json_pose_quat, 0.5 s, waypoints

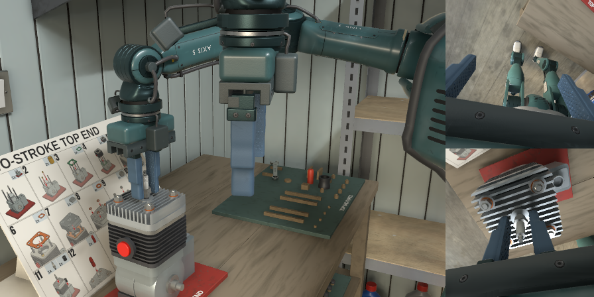R 560 -62 221, 0 0 -100, -45 -89 0, 26. L 357 179 359, 0 0 -100, 0 -100 0, 110. Base. Camera 307 642 516, 16 -94 -29, -99 -17 0
{"right": {"position": [0.560, -0.062, 0.221], "rotation": [0.002, 0.973, -0.230, 0.000], "gripper": 0.026}, "left": {"position": [0.357, 0.179, 0.359], "rotation": [0.000, 1.000, 0.001, 0.000], "gripper": 0.110}, "base": [0.000, 0.000, 0.000]}

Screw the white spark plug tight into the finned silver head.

{"right": {"position": [0.560, -0.063, 0.222], "rotation": [0.005, 0.931, 0.364, -0.001]}}
